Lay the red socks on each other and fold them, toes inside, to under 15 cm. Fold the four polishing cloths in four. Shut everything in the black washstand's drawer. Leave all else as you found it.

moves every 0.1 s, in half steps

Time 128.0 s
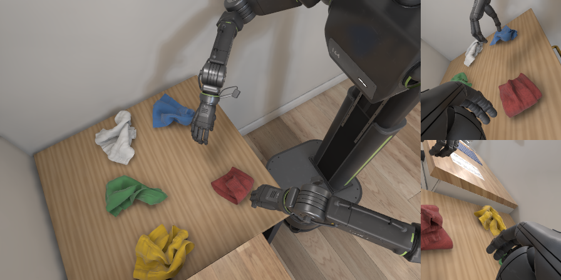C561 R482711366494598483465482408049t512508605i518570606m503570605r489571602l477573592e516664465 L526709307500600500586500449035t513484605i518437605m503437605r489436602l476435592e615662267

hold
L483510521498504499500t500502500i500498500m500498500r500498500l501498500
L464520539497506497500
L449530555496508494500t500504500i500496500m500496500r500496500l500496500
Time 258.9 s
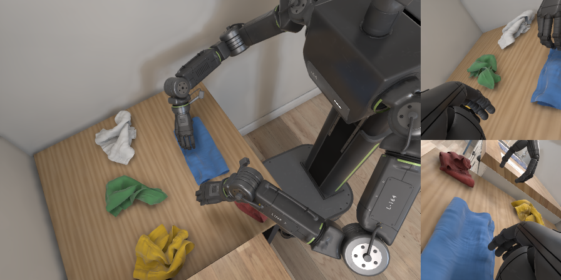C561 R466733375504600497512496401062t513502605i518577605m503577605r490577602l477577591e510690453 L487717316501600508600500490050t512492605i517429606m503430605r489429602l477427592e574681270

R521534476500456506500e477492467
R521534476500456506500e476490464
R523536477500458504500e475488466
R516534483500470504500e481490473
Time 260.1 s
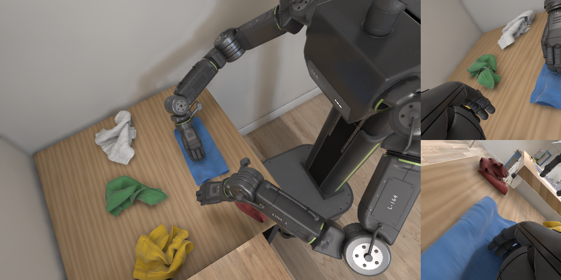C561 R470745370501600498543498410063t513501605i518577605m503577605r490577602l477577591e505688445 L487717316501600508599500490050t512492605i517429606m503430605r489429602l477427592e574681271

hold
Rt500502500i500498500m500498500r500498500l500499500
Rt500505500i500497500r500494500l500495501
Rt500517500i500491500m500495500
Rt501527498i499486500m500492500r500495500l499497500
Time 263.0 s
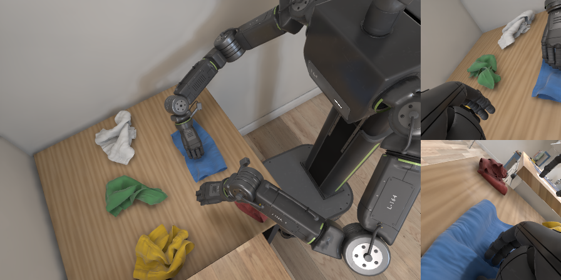C561 R470745370501600497543497410026t513523603i517561605m503562605r490563602l476565592e505688445 L487717316501600508599500490050t512492605i517429606m503430605r489429602l477427592e574681271

Rt500485502i501506501m500504501
Rt500486501
Rt500494501i500499500m500499500r500498500l501498500
Rt500505500i500497500r500495500l501495500
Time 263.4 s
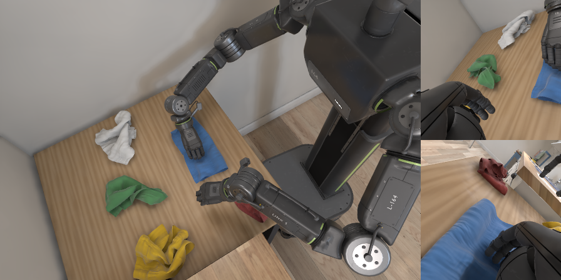C561 R470745370501600498543498410037t512515604i518565606m503564605r490563602l476565592e505688445 L487717316501600508600500490050t512492605i517429606m503430605r489429602l477427592e574681271

Rt501516498i499492499m500496499
Rt502525494i499488498m500494499l500497500
Rt503530490i499485497m500492498l500498500
Ri500487496m501492498r500497500l500497500
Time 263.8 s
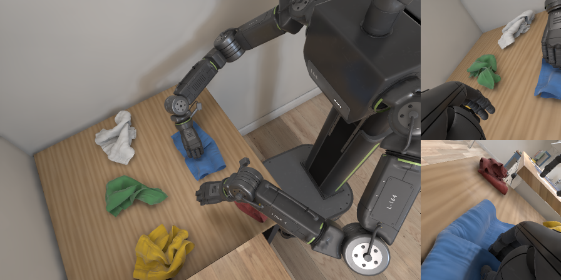C561 R470745370501600498543497410007t514537600i517555604m503558604r490559602l477560592e505688445 L487717317501600508599500490050t512492605i517429606m503430605r489429602l477427592e574681271

Rt501506498i500493498m500495499r500495500l500495500
Rt500499501i500496499m500497500r500495500l500495500
Rt500495503i500498500m500499501r500498500l500498500
Rt498484506i500505502m500501502
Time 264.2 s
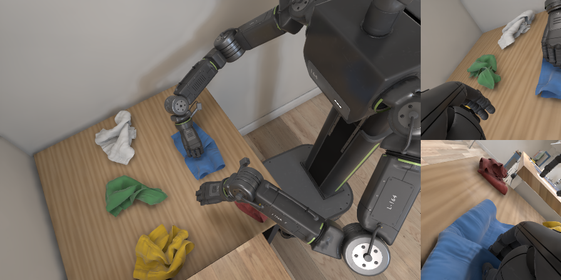C561 R470745370501600497543497410002t514539600i517552604m503555604r490554602l477555592e505688445 L487717316501600508600500490050t512492605i517429606m503430605r489429602l477427592e574681271

Rt499488505i500504501m500502501r500498500l500498500
Rt499497502i500501501m500500501
Rt501505499i500498500m500499500
Rt501506499i500497500
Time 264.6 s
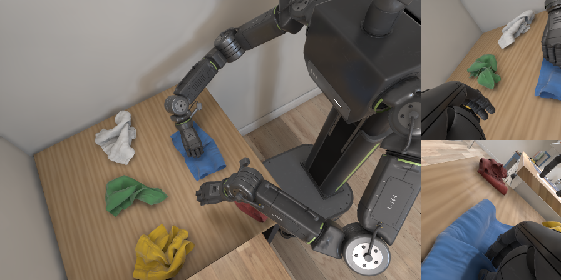C561 R470745370501600497543497410008t513533603i517553605m503554605r490552602l477553592e505688445 L487717316501600508600500490050t512492605i517429606m503430605r489429602l477427592e574681271

Rt501513495i500492498m500496499r500498500l500499500
Rt502515493i500491497m500495498l500498500
R501502503t503521488i500487495m500493497r500498500
Rt503522488i499486495m500493498r500498500
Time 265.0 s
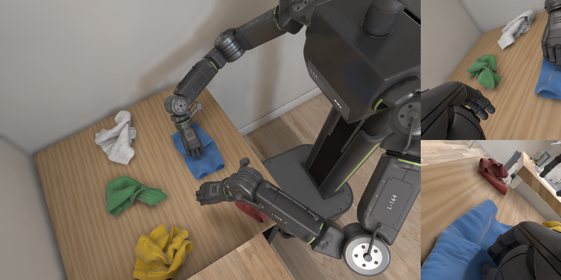C561 R469745370501600497543497410000t514539601i518551604m503552604r490551602l477552592e505688445 L487717317501600508599500490050t512492605i517429606m503430605r489429602l477427592e574681271

Rt503523486i499485494
Rt504523486i499484494m501492498l500499500
Rt504524485i500482493m501492497r500498500l500498500
Rm501491497
Rt504525484m500491496r500498500l500498500
Rr500498499
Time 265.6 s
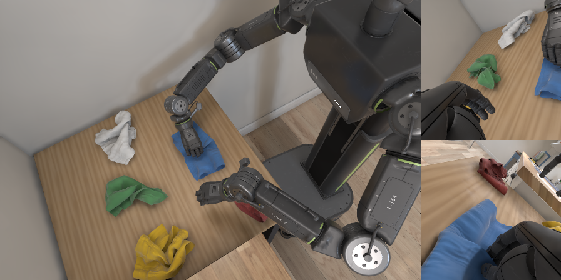C561 R469745370501600497543497410000t514540601i518552605m504551605r490549603l477550592e505688445 L487717316501600508600500490050t512492605i517429606m503430605r489429602l477427592e574681271

Ri499481492
hold
hold
Ri493484493m501490496r500499500l500499500
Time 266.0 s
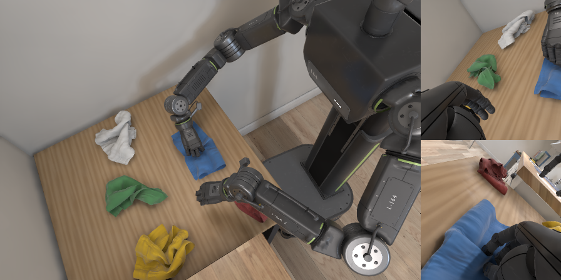C561 R469745370501600497543497410000t513542600i524546603m503551604r490548602l477549592e505688445 L487717316501600508599500490050t512492605i517429606m503430605r489429602l477427592e574681271

Ri493488495r500498500
R504490502t505523485
R502472501i496485494
R501458503i496485493l500499500
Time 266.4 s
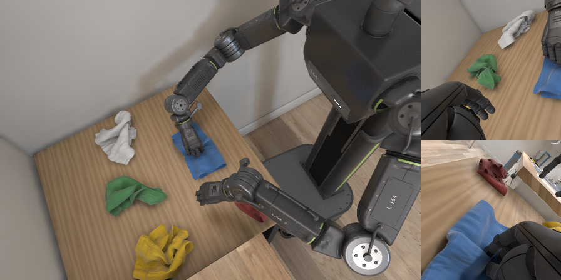C561 R470744370501600498543497410000t511544599i521547604m503552605r490546602l477548592e505688445 L487717316501600508600500490050t512492605i517429606m503430605r489429602l477427592e574681271

R502448501t506522486m501488496r500499500
R504444502m501488495
R502442501i493490495r500499500l500499500e484474513
R501436503500506500500e480464522
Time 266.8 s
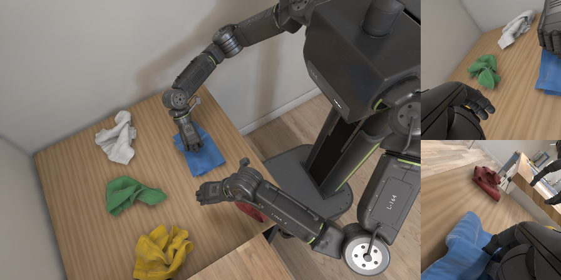C561 R470736370501600498542497409000t511546599i523543603m504553606r490546602l476547592e503685448 L487717317501600508600500490050t512492605i517429606m503430605r489429602l477427592e574681271

R500428504498514499500t506521486i494489495r500499500e483462530
R499422508498520499500i497486493m501486494e490464535
R499418508496524498500
R499416508496524498500r500499500
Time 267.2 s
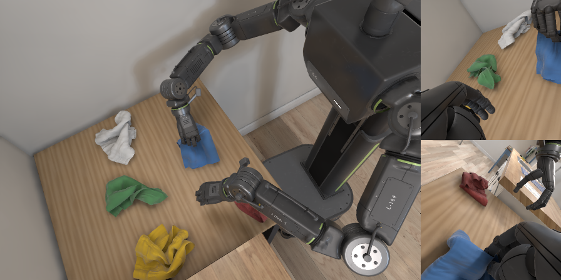C561 R469724371501600497534497406000t510546599i521544604m504553606r490545602l476546592e502679453 L487717316501600508599500490050t512492605i517429606m503430605r489429602l477427592e574681270

R499416508496524498500l500499500
R496416509498526499500i495488494
R499418508498524499500r500499500
R500438506498520499500
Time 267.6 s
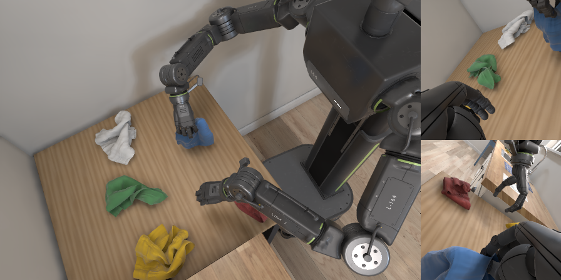C561 R468711372501600495521495402000t511546599i523542603m504553606r490545603l476545592e501674458 L487717317501600508599500490050t512492605i517429606m503430605r489429602l477427592e574681271

R500462504i494491495
hold
Rt507521486i494490495
Ri496488494
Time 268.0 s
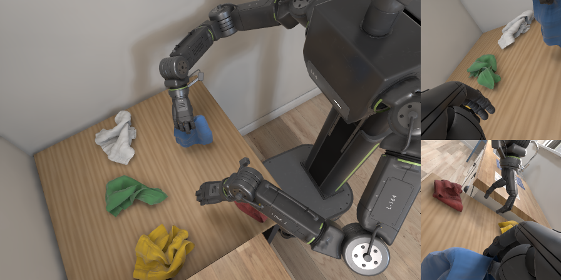C561 R468706373501600495516495401000t509547599i519544603m503554606r490545603l476545592e501673460 L487717317501600508599500490050t512492605i517429606m503430605r489429602l477427592e574681271

hold
Ri500485493m501484493r500499499
Rt511520487
Ri500485492
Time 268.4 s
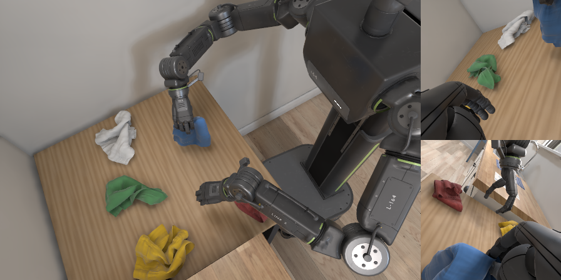C561 R468706373501600495516495401000t506547599i518544604m503555607r489545602l476545592e501673460 L487717317501600508599500490050t512492605i517429606m503430605r489429602l477427592e574681271

Rm501483493r500498500
Ri499486493
hold
hold
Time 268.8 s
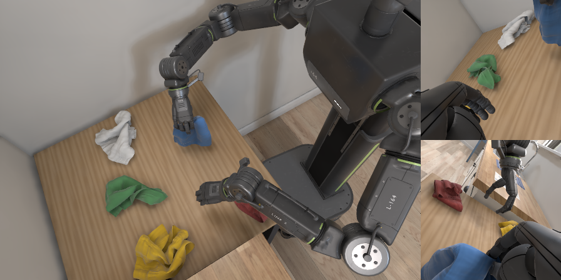C561 R468706373501600495516495401000t506547599i517543603m504554607r489544603l476545592e501673460 L487717317501600508600500490050t512492605i517429606m503430605r489429602l477427592e574681271

Rt510521486m500483492l501499500
hold
hold
hold
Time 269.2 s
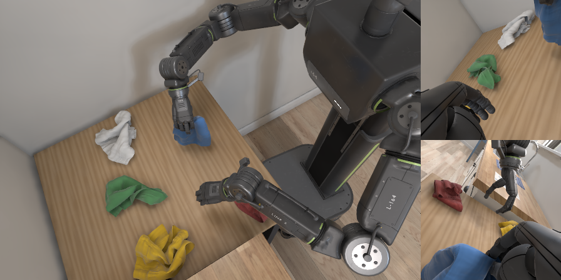C561 R468706373501600495516495401000t506547598i518542603m503554607r489544603l477545592e501673460 L487717317501600508600500490050t512492605i517429606m503430605r489429602l477427592e574681271

hold
hold
hold
hold
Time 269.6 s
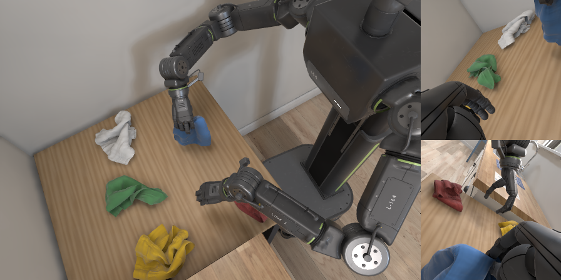C561 R468706373501600495516495401000t506547598i518542603m503554607r489544603l477544592e501673460 L487717317501600508600500490050t512492605i517429606m503430605r489429602l477427592e574681271

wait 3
L497498501505510509500
L492498503508522516500
L490498502511530522500
L488498504513534525500
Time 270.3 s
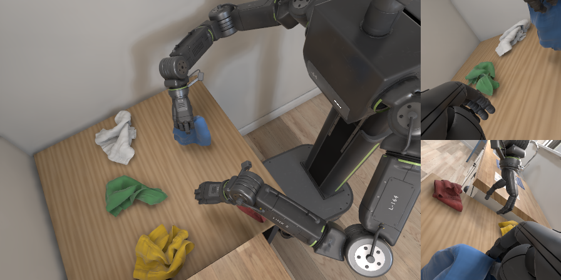C561 R468706373501600495516495401000t506547598i518542603m503554607r489544603l477544592e501673460 L485717317495599512598507481050t512492605i517429606m503429605r489429602l477427592e575681270

L488498504513536527500
L486498503513536527500
L486498503513534527500
L486496503515534528500
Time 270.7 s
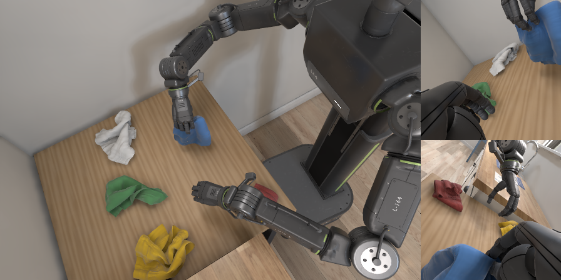C561 R468706373501600495516495401000t506547598i518542603m503554607r489544603l477544592e501673460 L483717318485597521590522463050t512492605i517429606m503429605r489429602l477427592e578680268

L487496501515534528500
L485496500515534528500
L485498500513534527500
L484496502512534529500
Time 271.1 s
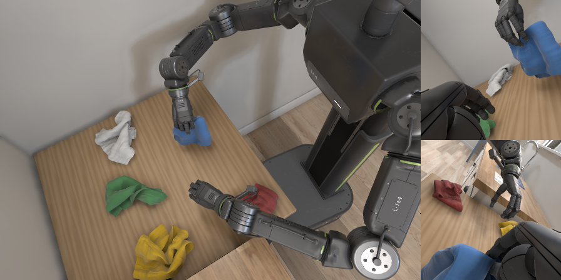C561 R468706373501600495516495401000t506547598i518542603m503554607r489544603l477544592e501673460 L480717318477592532578537450050t512492605i517429606m503429605r489429602l477427592e578681269

L483496504514534529500
L486496503513532527500
L490496502511524522500
hold
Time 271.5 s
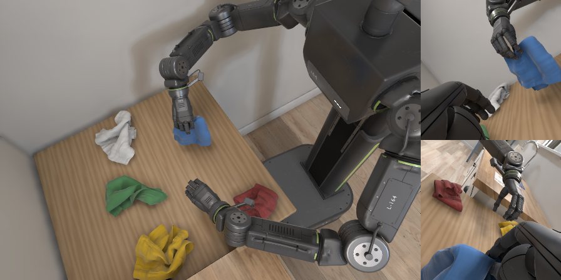C561 R468706373501600495516495401000t506547598i518542603m503554607r489544603l477544592e501673460 L477716319471586542562551440050t512492605i517429606m503429605r489429602l477427592e576686274

L499498502
hold
hold
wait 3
R503498499
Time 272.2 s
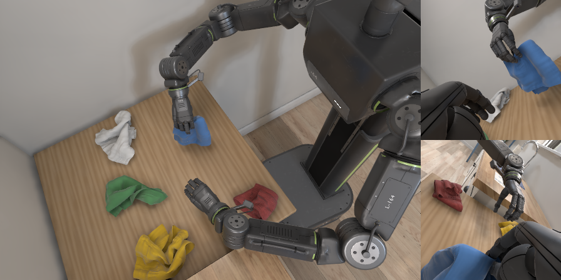C561 R468706373501600495516495401000t506547598i518542603m503554607r489544603l477544592e501673460 L477716319469584544559553439050t512492605i517429606m503429605r489429602l477427592e575687275

Re505522487
Re514544477
Re520562467
Re523566460
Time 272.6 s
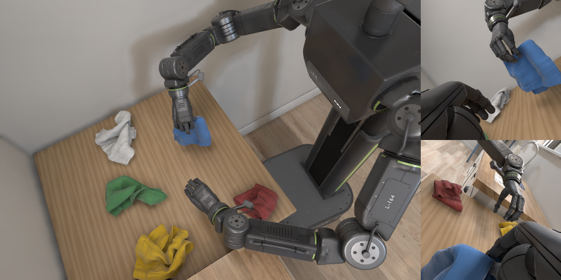C561 R468706372501600494516494401000t506548598i518542603m503554607r489544603l477544592e503678457 L477716319469584544559553439050t512492605i517429606m503429605r489429602l477427592e575687275

Re522558462
hold
hold
hold
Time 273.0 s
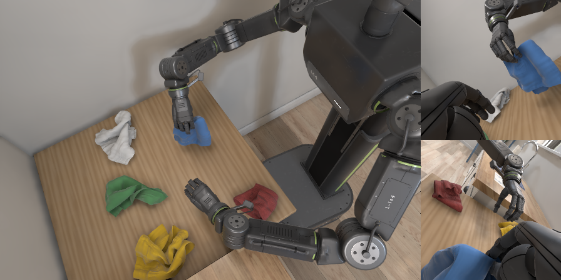C561 R468706373501600494516494401000t506548598i518542603m503554607r489544603l477544592e506685453 L477716319469584544559553439050t512492605i517429606m503429605r489429602l477427592e575687275

hold
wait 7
R487498521499514502500e503488525
R471498540496530505500e513488542
R459500557495542507500e522490552
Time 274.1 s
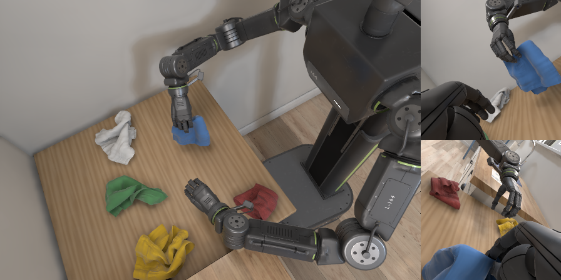C561 R466706375500600494510494401000t506548598i518542603m503554607r489544603l477544592e506684456 L477716319469584544559553439050t512492605i517429606m503429605r489429602l477427592e575687275

R454500563493548506500
R453502563495548507500
R451500562494550508500
R451500562494550508500
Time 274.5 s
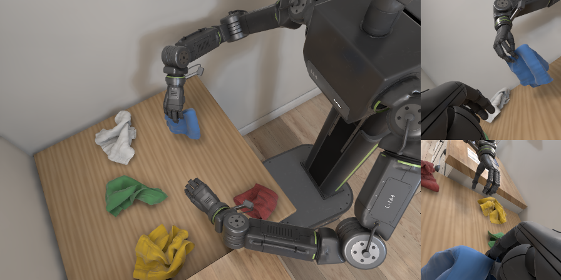C561 R458707384494600492484491402000t506548598i518542603m503554607r489543603l477544592e511683464 L477716319469584544559553439050t512492605i517429606m503429605r489429602l477427592e575687275

R453500563494550508500
R453500563494550508500
R453500563494548508500
R453500563494550508500
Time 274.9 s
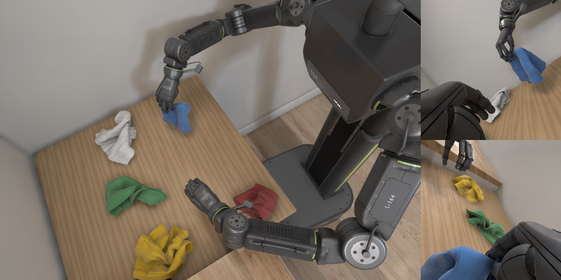C561 R450707394488599491458487410000t506548598i518542603m503554607r489543603l477544592e515682471 L477716319469584544559553439050t512492605i517429606m503429605r489429602l477427592e575687275

R453500563495550507500
R453500563495550507500
R451500562494550508500
R451500562494550508500
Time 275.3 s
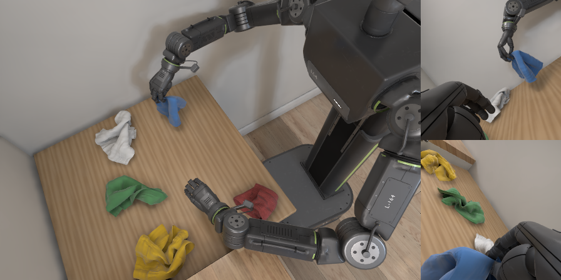C561 R442707404482598492436482425000t506548598i518542603m503554607r489543603l477544592e519682474 L477716319469584544559553439050t512492605i517429606m503429605r489429602l477427592e575687275

R451500560494550508500
R451500560494550508500
R456502560495546507500
R473512554498534506500
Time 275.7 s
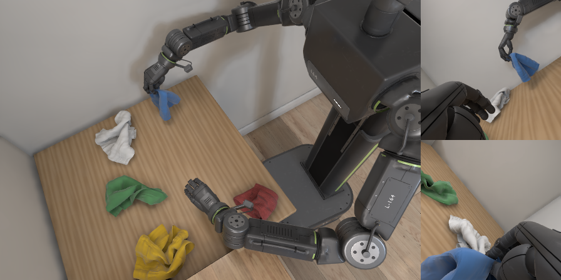C561 R433707414477597494419477445000t506548598i518542603m503554607r489543603l477544592e521683474 L477716319469584544559553439050t512492605i517429606m503429605r489429602l477427592e575687275

R497524549
R539536553
R574544561
R589544556
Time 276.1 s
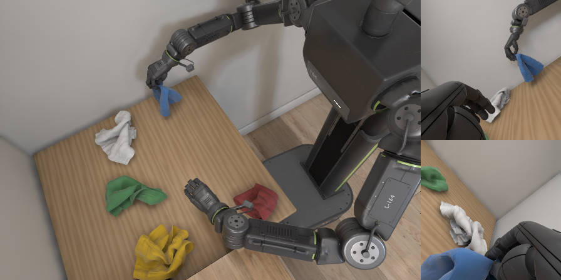C561 R436713423475597496415476453000t506548598i518542603m503554607r489543603l477544592e528683480 L476716319469584544559553439050t512492605i517429606m503429605r489429602l477427592e575687275

R584540548500500500500e580492548
R573536539
R570538535
R580550542
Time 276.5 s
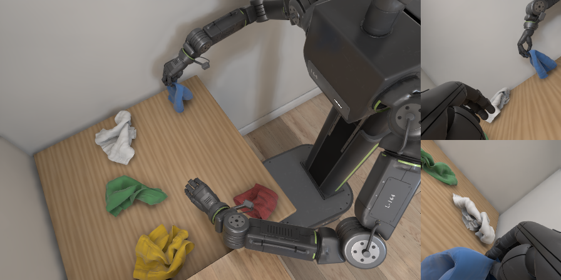C561 R448719430474597496415475453000t506548598i518542603m503554607r489543603l477544592e540682487 L477716319469584544559553439050t512492605i517429606m503429605r489429602l477427592e575687275

R594566550
R601582555497500497500
R600590556493498495500
R591586553490498494500
